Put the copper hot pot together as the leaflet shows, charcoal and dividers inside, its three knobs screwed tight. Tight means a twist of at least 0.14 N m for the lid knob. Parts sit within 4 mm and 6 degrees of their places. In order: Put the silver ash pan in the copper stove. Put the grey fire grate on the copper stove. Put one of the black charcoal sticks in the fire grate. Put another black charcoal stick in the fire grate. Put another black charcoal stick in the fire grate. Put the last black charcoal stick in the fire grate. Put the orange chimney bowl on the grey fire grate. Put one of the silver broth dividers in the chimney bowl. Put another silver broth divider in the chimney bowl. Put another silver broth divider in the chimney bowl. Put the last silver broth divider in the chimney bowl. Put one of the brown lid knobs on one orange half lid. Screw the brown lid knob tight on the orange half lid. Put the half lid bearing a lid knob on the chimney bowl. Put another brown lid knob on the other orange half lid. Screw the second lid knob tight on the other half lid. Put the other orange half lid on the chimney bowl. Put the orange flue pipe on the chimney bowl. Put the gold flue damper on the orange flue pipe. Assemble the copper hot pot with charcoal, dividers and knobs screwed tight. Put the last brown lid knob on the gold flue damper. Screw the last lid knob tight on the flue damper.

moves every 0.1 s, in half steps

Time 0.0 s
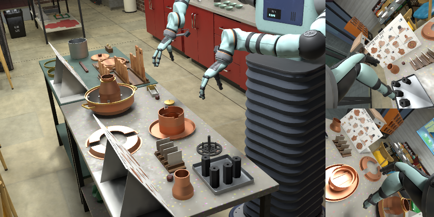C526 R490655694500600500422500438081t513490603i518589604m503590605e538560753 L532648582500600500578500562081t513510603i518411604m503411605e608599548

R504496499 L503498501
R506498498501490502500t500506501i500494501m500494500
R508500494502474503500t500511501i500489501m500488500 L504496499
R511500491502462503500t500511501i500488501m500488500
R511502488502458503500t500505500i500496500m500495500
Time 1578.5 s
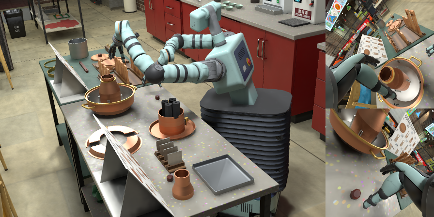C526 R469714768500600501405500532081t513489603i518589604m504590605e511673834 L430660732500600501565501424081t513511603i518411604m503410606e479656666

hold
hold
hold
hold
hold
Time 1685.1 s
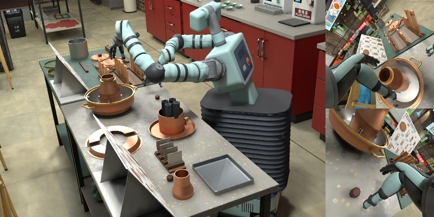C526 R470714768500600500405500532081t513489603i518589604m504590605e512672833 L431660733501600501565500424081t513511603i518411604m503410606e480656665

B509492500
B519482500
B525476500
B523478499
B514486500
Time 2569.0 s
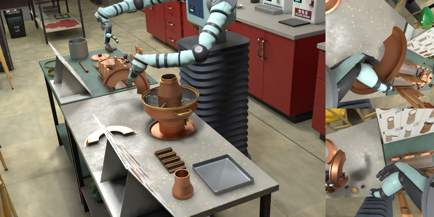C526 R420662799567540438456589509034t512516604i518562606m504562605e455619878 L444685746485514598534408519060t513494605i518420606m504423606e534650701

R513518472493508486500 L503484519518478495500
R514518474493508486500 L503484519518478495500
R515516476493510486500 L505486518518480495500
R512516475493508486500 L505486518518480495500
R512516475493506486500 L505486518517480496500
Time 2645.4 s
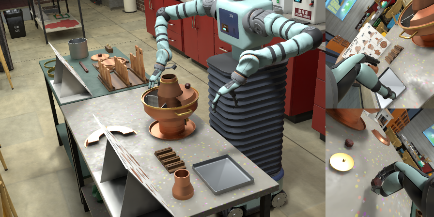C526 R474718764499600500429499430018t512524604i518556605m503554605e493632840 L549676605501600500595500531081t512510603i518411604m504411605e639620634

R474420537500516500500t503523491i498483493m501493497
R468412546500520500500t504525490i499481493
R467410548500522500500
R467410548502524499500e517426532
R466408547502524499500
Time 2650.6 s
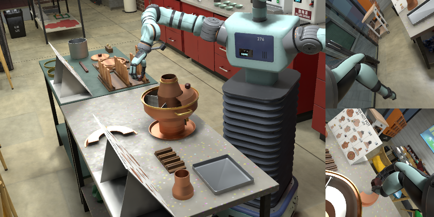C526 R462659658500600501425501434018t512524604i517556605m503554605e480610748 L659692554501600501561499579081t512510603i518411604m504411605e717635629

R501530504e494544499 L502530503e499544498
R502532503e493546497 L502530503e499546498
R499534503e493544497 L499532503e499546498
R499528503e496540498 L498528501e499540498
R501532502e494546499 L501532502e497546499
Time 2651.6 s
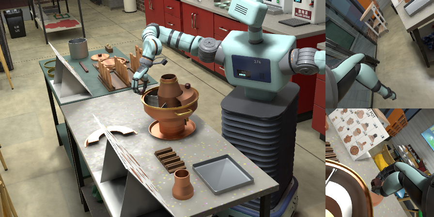C526 R462674658500600500425500434018t512524604i517555605m503553605e478632749 L660708554501600500561499580081t512510603i518411604m504411605e717659631

hold
hold
hold
hold
hold
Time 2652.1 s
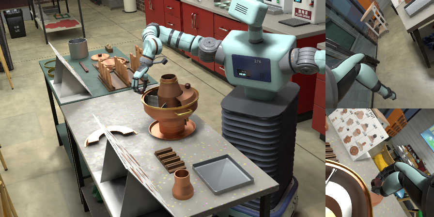C526 R462674658500600500425500434018t512524604i517555605m503553605e478632749 L660708554500600500561500580081t512510603i518411604m504411605e717659631

R502498503
R501500504
R479510509500508500500
R455524516500520500500
R443540519500524500500
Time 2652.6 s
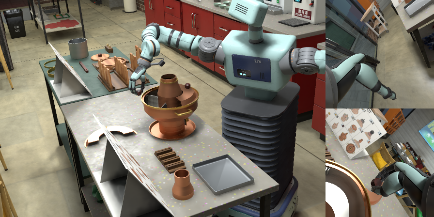C526 R457677660500600500420500440018t512524604i517555605m503553605e478633749 L660708554500600500561500580081t512510603i518411604m504411605e717659631

R440554521500526500500t504520493i500486495
R435564525500528500500t504523492i500484495m500495498
R430568525500530500500t504525490i499483493m501494497
R427572525500530500500t504526489i499482493
R427572525499530503500
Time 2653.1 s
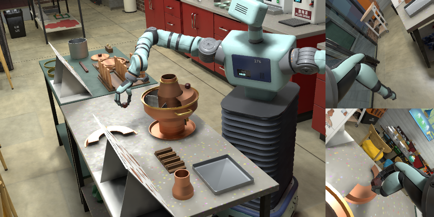C526 R438695666501600500407501463018t512524604i517555605m503553605e476638747 L660708554500600500561500579081t512510603i518411604m504411605e717659632

R427574525499532503500t504525490i499481493
R427572525501532502500
R430570525501530502500
R435568525498528501500
R447554518498522501500
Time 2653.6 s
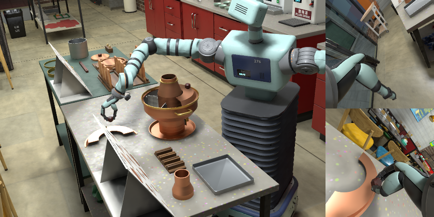C526 R419715673501600500400501492018t513524604i517556605m504554605e472649740 L660708554500600500561500579081t512510603i518411604m504411605e717659632

R463536513499516503500
R483518507
hold
R501496502501502502500t502519493i500485494m500496498
Rt502517494i500486495
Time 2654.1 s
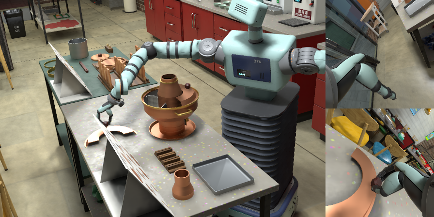C526 R413720674500600500400500499018t513524604i517556605m503554605e472653737 L660708554500600500561500580081t512510603i518411604m504411605e717659632

R501498502m500496499
hold
hold
hold
R503496501
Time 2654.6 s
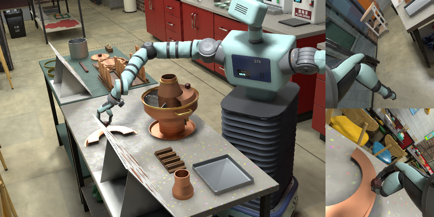C526 R413720674500600501400500500018t513524604i517556605m503554605e472653737 L660708554500600500561500580081t512510603i518411604m504411605e717659632

hold
hold
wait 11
Rt501517495
hold
hold
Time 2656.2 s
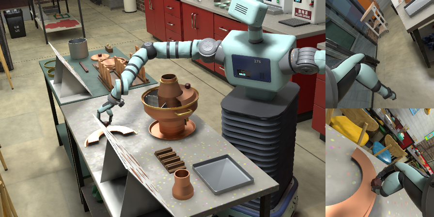C526 R414720674500600501400500499018t512524604i517556605m503554605e472653737 L660708554500600500561500580081t512510603i518411604m504411605e717659632

R501498502498502501500
R499498503498506501500
R499498503498510501500
R499498503498512501500
R501498504500510500500
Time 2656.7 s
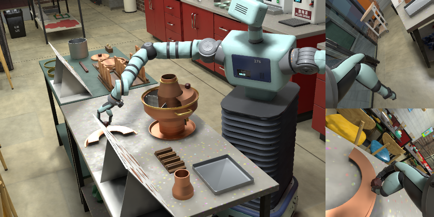C526 R413721674499600499400499506018t512524604i517555605m503554605e471653736 L660708554500600500561500580081t512510603i518411604m504411605e717659632

hold
R501498502
R501500502
hold
R501502502
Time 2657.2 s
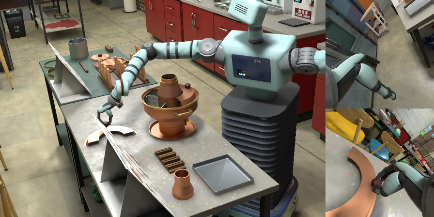C526 R413721675499600500400500508018t512524604i517555605m503554605e471653736 L660708554500600500561500580081t512510603i518411604m504411605e717659632

R501502502
R501504502
R501506502
R501508502
R501506502
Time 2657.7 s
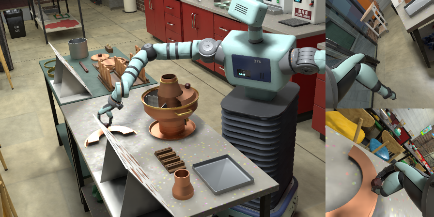C526 R413723675499600500400499508018t512524604i517555605m503554605e471655735 L660708554500600500561500580081t512510603i518411604m504411605e717659632

hold
Rt503520493i500485495m500495498
Rt503523491i500483494
Rt503525489i500481493m501494497
Rt503525490
hold
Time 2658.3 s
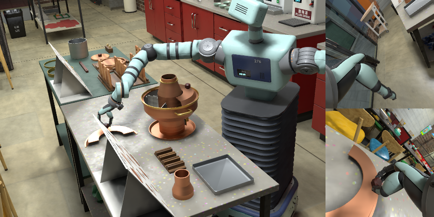C526 R413723675499600500400499508017t511525604i519555605m503554605e471655735 L660708554500600500561500579081t512510603i518411604m504411605e717659631

Ri498482493
hold
hold
hold
Rt505525490m500493498
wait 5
R500500500499502498500
R500500500499516498500t505523491i498483494m500495498
R500500500500532500500t505521492i498485494
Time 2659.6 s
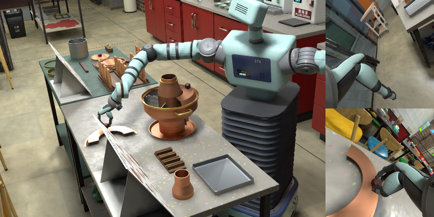C526 R413723675500600499401500514017t511524604i519555605m503553605e471655734 L660708554500600500561500580081t512510603i518411604m504411605e717659631

R500502500500544500500t506520493i498485495m500496498e497512463
R500502500500550500500t506519494i498486496
R500502500500554500500m501497499
R501502502500556500500t505518494
R501502502502556499500i498487495
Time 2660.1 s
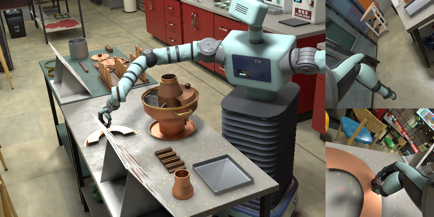C526 R413723675499600499418500557018t512524604i519555605m503554605e471659724 L660708554500600500561500580081t512510603i518411604m504411605e717659631

R500502500502554499500
R500502500500554500500
R501502502500552500500t503513496i499490497m500498499
R501500502502532499500t501504499i500496499m500499500
Rt500499500i501500500m500501500
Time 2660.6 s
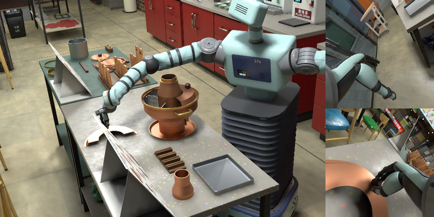C526 R413724675500600500451500587019t512524604i518556605m503554605e472662710 L660708554500600500561500580081t512510603i518411604m504411605e717659632

Rt500499500i500501500m500501500
Rt500498500i500502500m500502500 L499496503
Rt500498500i500502500m500503500
R501498502498494501500t500495500i500505500m500506500
R499496503498462501500i499505500m500506500
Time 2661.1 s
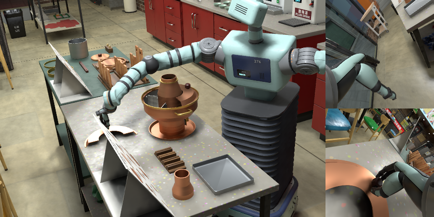C526 R413724674500600499446500584028t512519604i519560605m503559605e472662711 L660708554500600500561500579081t512510603i518411604m504411605e717659632

R499496503500426500500i499503500e490476567
R499494503500410500500
R501496504498408501500
R501498502498408501500
R501496502499406498500
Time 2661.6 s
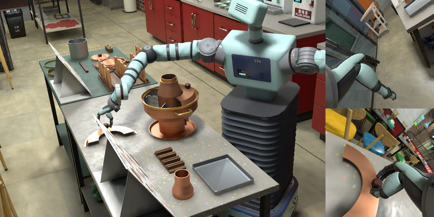C526 R413724674500600500401500515033t512517604i518562605m503562605e471656731 L660708554500600500561500579081t512510603i518411604m504411605e717659632

R501496502499406498500
R501496502497408499500t501502500i500498500m500498500
R502496503497410499500t501508500i500493500m500492500
R499496503497416499500t500510500i500489500m500490500
R497496502497444502500t500504500i500499500m500499500
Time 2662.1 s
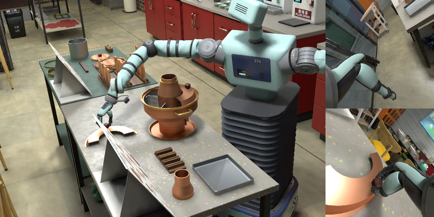C526 R413724674501600500419501442022t513522604i518557605m503556605e473652743 L660708554500600500561500579081t512510603i518411604m504411605e717659631

Rt501508498i500496499m500500499
Rt501516495i499493497m501499498
Rt501516495i499490497m501497499
R503496501500512500500t501516495i499487497m500494499
R503498501502528499500
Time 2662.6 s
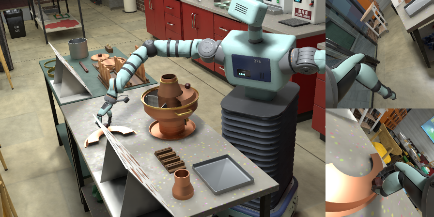C526 R413724675500600500420500440019t512525604i518557605m503556605e473652744 L660708554500600500561500579081t512510603i518411604m504411605e717659631

R501498502501546497500m500494498
R501500502500562500500i500488496
R501500502501570502500t503516495e493506468
R501500502500572500500
R501500502500570500500
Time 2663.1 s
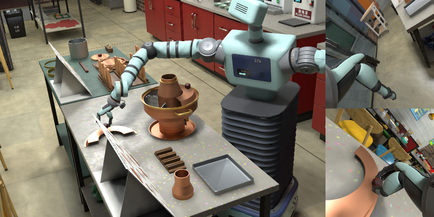C526 R413724675500600499400500497018t511525604i519556605m503555604e472653738 L660708554500600500561500579081t512510603i518411604m504411605e717659631

R501500502502570499500
R501500502502572499500
R501498502502572499500
R503498501502570499500
R503500501502570499500t505517495m500496499
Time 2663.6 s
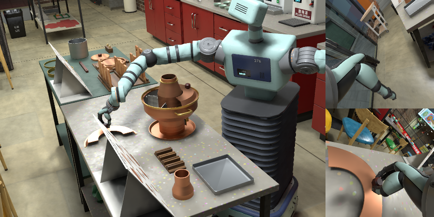C526 R413724675500600499421501561018t511525604i519556605m503555604e471658724 L660708554500600500561500580081t512510603i518411604m504411605e717659631

R503500501502572499500
R503500501502570499500t504514495i499491497m500497499
R503498501500546500500t501506498i499496499m500499499
R503498501500518500500t499500500i500500501m500501500
Rt499499500i500501500m500501500
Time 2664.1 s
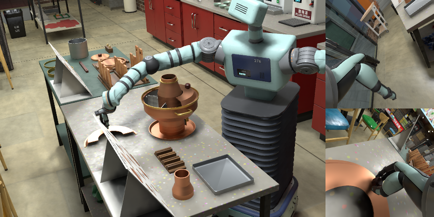C526 R413724674500600499452501588021t512524604i519558606m503556604e472662709 L660708554500600500561500580081t512510603i518411604m504411605e717659631

R502496503t500498500i500501500m500502500
Rt500498500i500502499m500502500
Rt500496500i500504500m500504500
Ri500503500
Rt500496500m500503500
Rt501497500i499500500
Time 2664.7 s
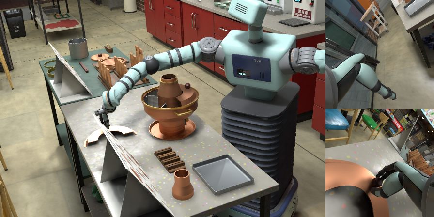C526 R413724674500600499452501588030t511519604i519562605m503560605e472662709 L660708554500600500561500580081t512510603i518411604m504411605e717659632

Ri499500500m500502500
hold
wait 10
R501498502500494500500
R499496503500462500500
R498494504500428500500
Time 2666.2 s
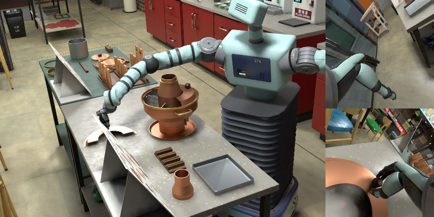C526 R413724674500600500441500581032t512517604i518562605m503562605e472661713 L660708554500600500561500579081t512510603i518411604m504411605e717659631

R499494506500414500500e490474579
R501494504500412500500
R501496502499412498500
R500496500497412499500
R501496502497412499500
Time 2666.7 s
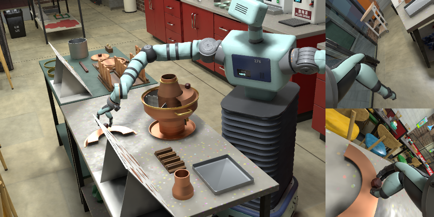C526 R413724675500600501401500511032t512517604i518562605m503562605e471655734 L660708554500600500561500579081t512510603i518411604m504411605e717659631

R501496502497412499500t500502500i500498500m501498500
R501498502497410499500t500508500i500492500m501493500
R501496502497416499500t500506501i500494501m500494501
R499494503498450501500t501505499i500497499m500499500
R498496501498484501500t501510497i500494498m500499499
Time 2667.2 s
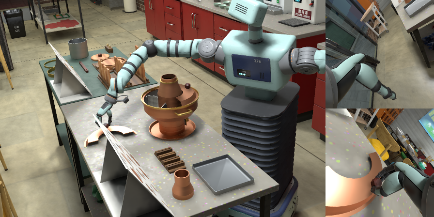C526 R413724675500600501417501444022t512522605i518557606m503557605e473652743 L660708554500600500561500579081t512510603i518411604m504411605e717659631

Rt501517494i499490496m500497498
R501496502498502501500t501516495i499489497
R502496503500516500500t501516495i499487496m500496499
R501498502499532498500
R501500502500548500500m500496499
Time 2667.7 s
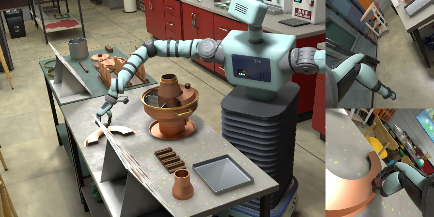C526 R413724675500600500414501449019t512525603i517557605m503556604e473652743 L660708554500600500561500579081t512510603i518411604m504411605e717659631

R501498502500560500500e494502473
R502498499500566500500
R502500499501568502500
R501500502501568502500
R501498502500566500500t505516495
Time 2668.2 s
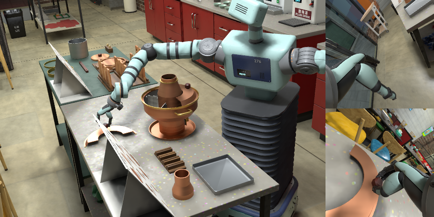C526 R413724675500600500400500506018t510525603i517556605m503555604e471654734 L660708554500600500561500580081t512510603i518411604m504411605e717659631

R501498502502566499500
R501500502502566499500
R502500499500566500500
R502500499500568500500
R503500501502568499500
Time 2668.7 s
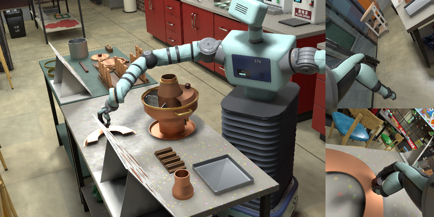C526 R412724675500600499423500564019t511525603i517556605m503555604e471660719 L660708554500600500561500580081t512510603i518411604m504411605e717659631

R503498501502562499500t503512497i500491498m500498500
R503498501500538500500t501504499i500497499m500499500
Rt500499500i500501500m500501500
R502498503500502500500t500499500
Rt500498500i499501500m500502500
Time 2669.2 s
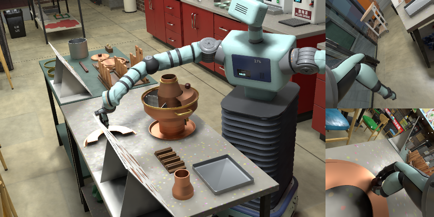C526 R412724675500600500451500587021t511524604i518558605m503556604e472662709 L660708554500600500561500580081t512510603i518411604m504411605e717659632

Rt500498500i500502500m500503500
R501496502500492500500t500496500i500504500m500503500
R501496502500454500500t500497500i500503500
R501496502500414500500t501496500i500501500m500502500
R502496503499398498500m500502500e492470592
